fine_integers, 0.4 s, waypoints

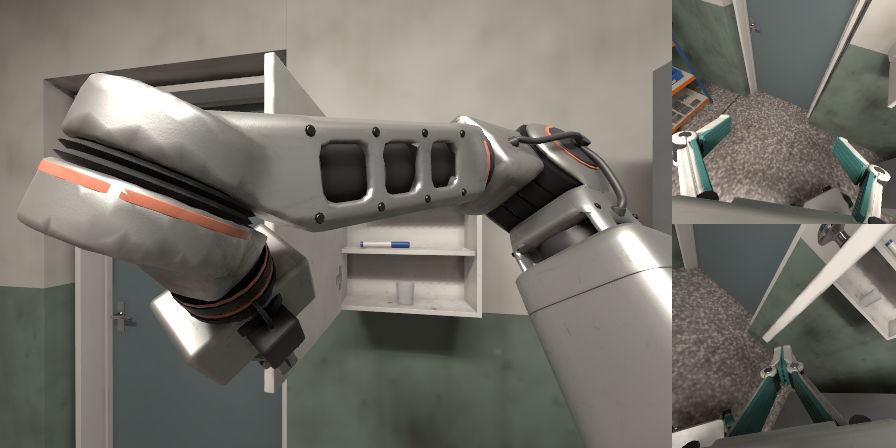R 420 -183 1322, 58 -47 -67, 0 -82 57, 0. L 423 301 1448, 71 -33 -62, -47 -88 -8, 144. Camera 116 -51 1480, 83 -56 0, -56 -83 0
42018,-18253,132153,24285,2415,7758,0,42262,30150,144764,26103,-7096,12863,14400

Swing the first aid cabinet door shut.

49736,-14047,131419,22497,3948,5583,0,42273,30161,144764,26080,-7103,12861,14400
